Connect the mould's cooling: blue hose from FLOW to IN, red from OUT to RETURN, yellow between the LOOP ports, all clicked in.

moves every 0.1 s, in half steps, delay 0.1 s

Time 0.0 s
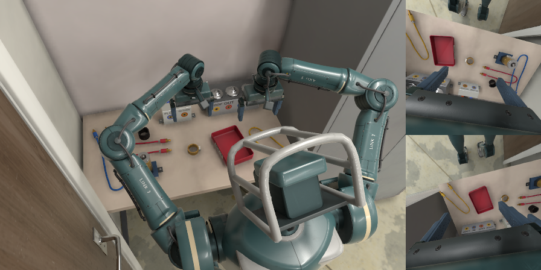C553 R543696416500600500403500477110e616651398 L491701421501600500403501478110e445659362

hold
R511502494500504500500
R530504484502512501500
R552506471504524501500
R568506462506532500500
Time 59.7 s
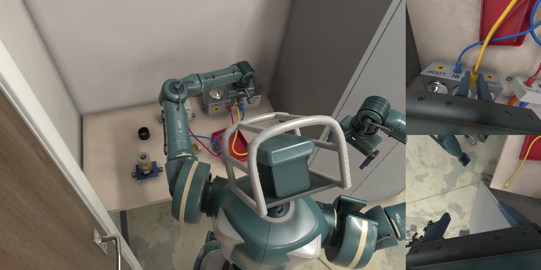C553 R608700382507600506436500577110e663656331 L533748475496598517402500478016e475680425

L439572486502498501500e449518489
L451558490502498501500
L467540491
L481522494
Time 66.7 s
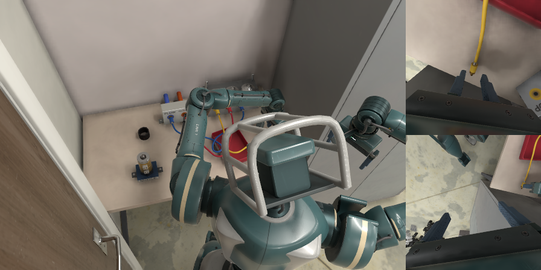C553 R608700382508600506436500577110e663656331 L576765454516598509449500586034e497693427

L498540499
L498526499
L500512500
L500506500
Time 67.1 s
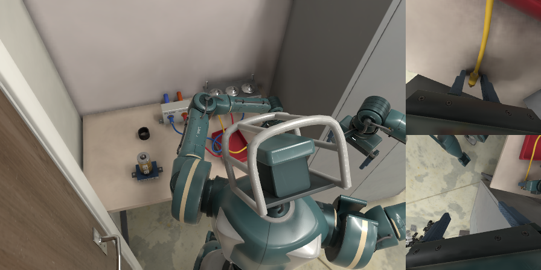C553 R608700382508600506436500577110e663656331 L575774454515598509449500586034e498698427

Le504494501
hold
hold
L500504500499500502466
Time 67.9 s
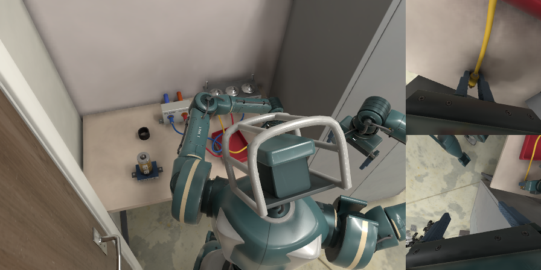C553 R609700381507600506436500577110e663656331 L576774453515599508449501586018e499697427

hold
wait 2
L496488507503486499500
L493470515503470497500
L491452520506456494500
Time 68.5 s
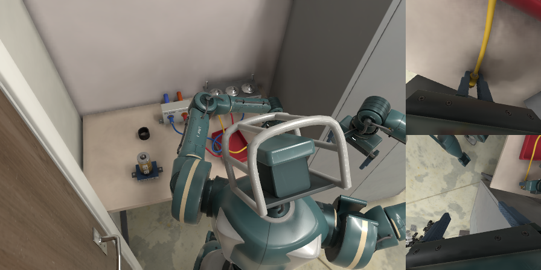C553 R609700382507600506436500577110e663656331 L575774454515598510446500584016e498697427

L487446527507444492500
L479448537509436492500e486458498
L474460548511436493500
L469478555510436495500
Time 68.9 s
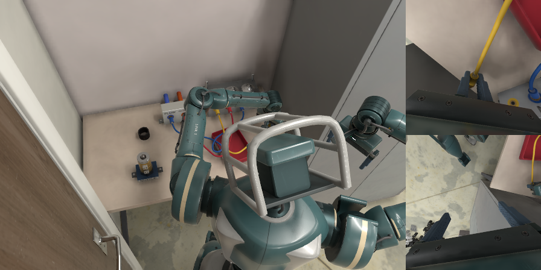C553 R608700382508600506436500577110e663656331 L572763460514597520418500557016e495690427

L467496561510436495500
L469508561511436497500
L470516560513436498500e528510499
L475516551513440500500e533510496
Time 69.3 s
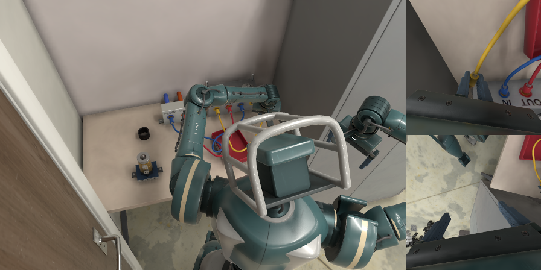C553 R608700382508600506436500577110e663656331 L566761472505595532401500514017e496688427

L480516542510450501500e537512495
L488514530506468500500
L493510521504486499500
L496504513502496501500
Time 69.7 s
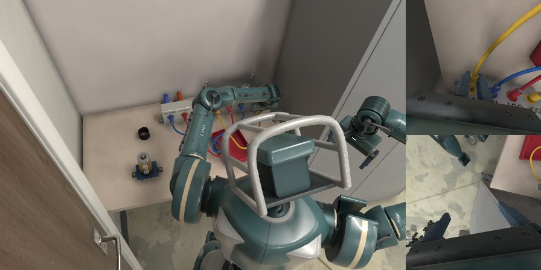C553 R609700382508600506436500577110e663656331 L562765481492592538402500479017e503691426

L498502506
hold
hold
hold
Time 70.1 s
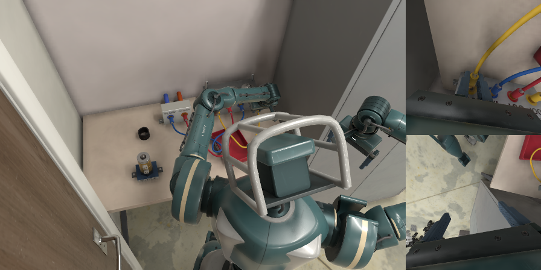C553 R608700382508600506436500577110e663656331 L561765483491592539403500477017e504692426

L494502506498500499500
L489504513
L489502515
L493500515
L497500516
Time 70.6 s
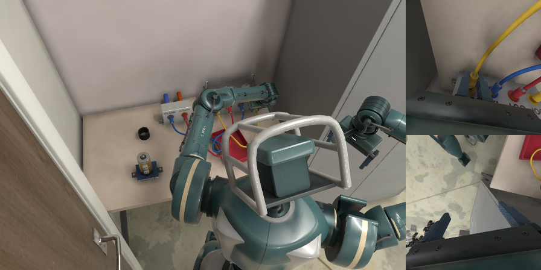C553 R608700382508600506436500577110e663656331 L559766485491592538403500477017e503693426

L496502518502500501500
hold
hold
L498502506
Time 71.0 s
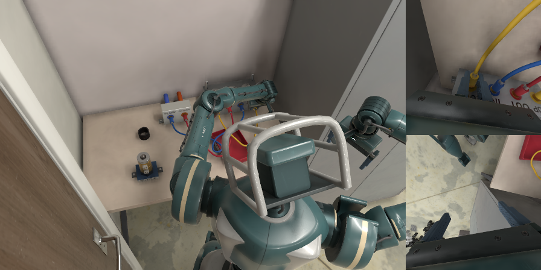C553 R608700381508600507436500577110e663656331 L559766487491592538403500477017e504694426

hold
L498502508
L496502520502500501500
L492502531504500501500
L493502535
L491502535
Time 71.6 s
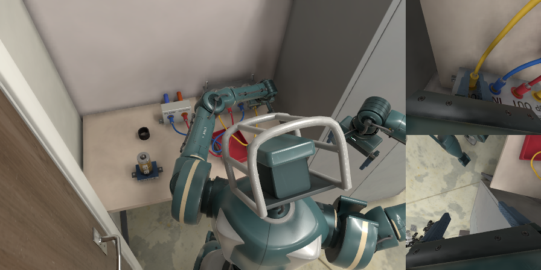C553 R608699381508599507436500577110e663656331 L558766489491592538403500477017e505695426

L490502537
hold
hold
L495502522507500498500
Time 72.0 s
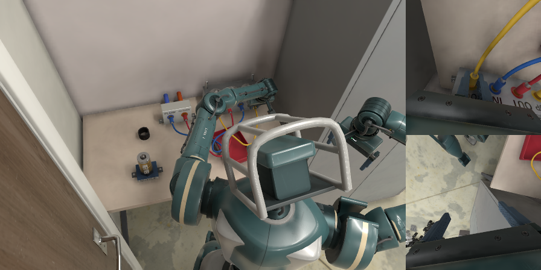C553 R608699381508599507436500577110e663656331 L559766489491593536403499477016e506696426

L498502508504500499500
L500502500
L501502496
L501502496
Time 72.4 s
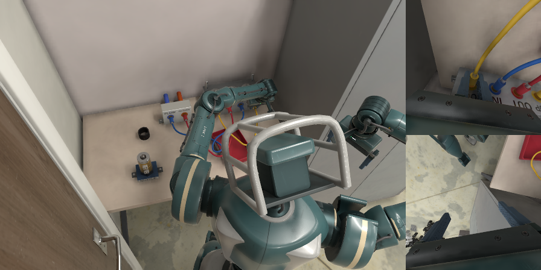C553 R608700382507600506436500577110e663656331 L558766489491592538403500477016e504695426

hold
hold
L501500498500500500518
L500500500
hold
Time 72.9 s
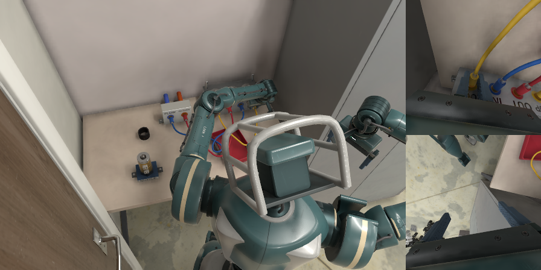C553 R608700382508600506436500577110e663656331 L559766489491592538403500477022e504694426

hold
hold
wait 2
L501488498
L501470496
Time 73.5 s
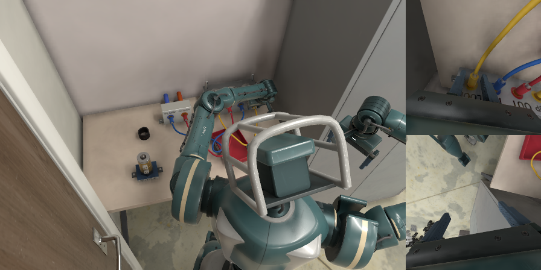C553 R608700382508600506436500577110e663656331 L558766489491592538403500477034e504694426

L502448488e490462499
L505432478e486452498
L508420469e485444495
L510414463e484444492
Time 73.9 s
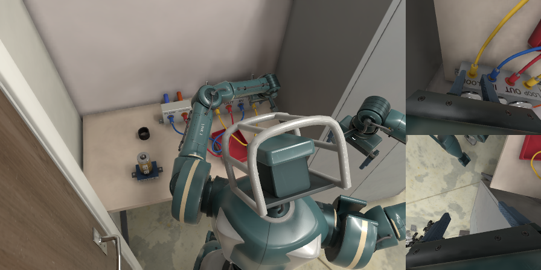C553 R609700382507600506436500577110e663656331 L559754485491592538403500477034e502688426

L510412457e486446491
L509416459e487448487
L508434469
L507456479
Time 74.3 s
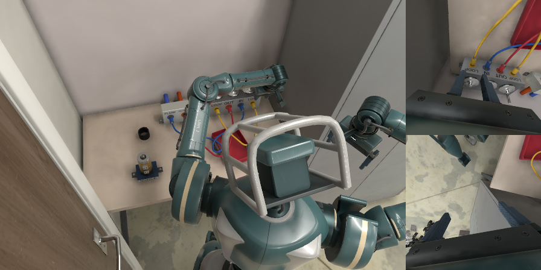C553 R608700382507600506436500577110e663656331 L561736477491592539403500477034e499676424

L504480489
hold
hold
hold
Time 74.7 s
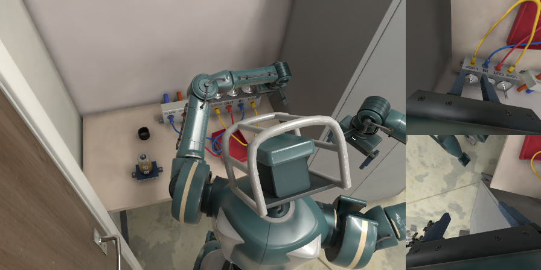C553 R608700382507600506436500577110e663656331 L562732475491592538403500477034e498673423

hold
L500500500
hold
hold
